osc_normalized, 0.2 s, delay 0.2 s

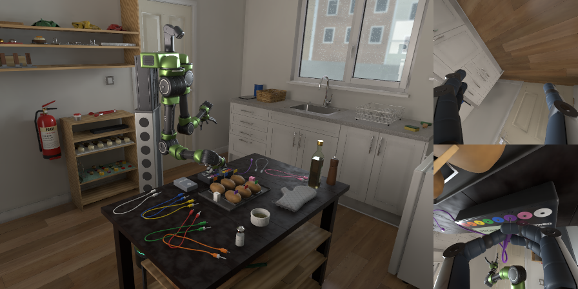R 342 -243 819, -10 64 -76, -92 -34 -17, 0, tips 0 -8 129, 12 1 127, -12 12 131. L 251 655 871, 29 59 -76, -89 -12 -44, 126, tips 0 75 145, 12 -74 147, -12 -74 147. Base. Camera 357 -1880 1549, -1 95 -32, 100 2 2

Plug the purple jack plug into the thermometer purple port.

[-0.001, -0.006, -0.012, 0.000, 0.000, 0.000, 1.00, 0.000, 0.008, -0.004, 0.000, -0.009, -0.005, 0.000, 0.000, 0.000, 0.000, 0.000, 0.000, 0.000, 0.000, 0.000, -1.00, 0.000, 0.000, 0.000, 0.000, 0.000, 0.000, 0.000, 0.000, 0.000, 0.000, 0.000, 0.000]
